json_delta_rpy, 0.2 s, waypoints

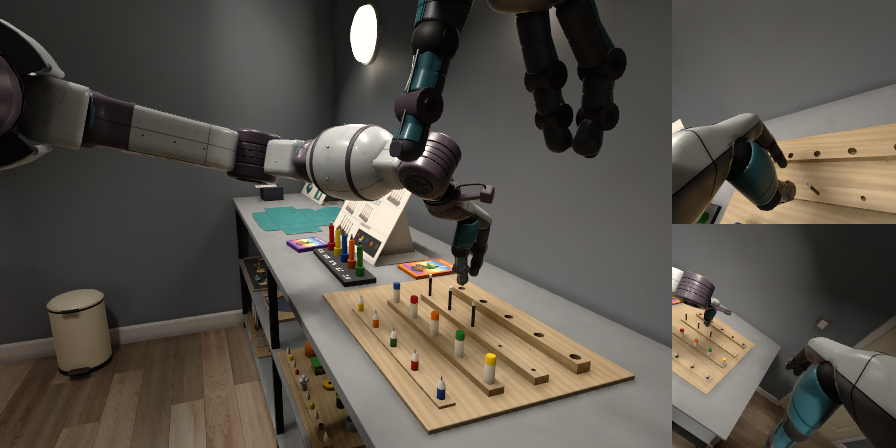R 546 -409 405, 0 0 -100, 100 0 0, 119, tips 21 -14 152, 30 130 154, 6 130 155. L 845 -24 130, 5 4 -100, -89 -45 -7, 12, tips 22 -35 153, 23 -81 155, 9 -54 92. Base. Camera 323 -657 415, 36 90 -23, 93 -37 -2

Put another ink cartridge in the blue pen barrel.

{"right": {"position": {"x": 0.0, "y": 0.8, "z": 0.4}, "rotation": {"roll": 0.1, "pitch": -0.1, "yaw": 0.0}}, "left": {"position": {"x": 2.3, "y": -16.7, "z": -15.2}, "rotation": {"roll": -0.2, "pitch": -0.3, "yaw": -0.1}, "thumb": {"thumb_x": -0.1, "thumb_y": 0.0, "thumb_z": 0.0}, "index": {"index_x": 0.0, "index_y": 0.2, "index_z": 0.0}, "middle": {"middle_x": 0.0, "middle_y": -0.1, "middle_z": -0.5}}, "base": {"forward": 0.1, "left": 0.2, "turn_left": 0.0}}
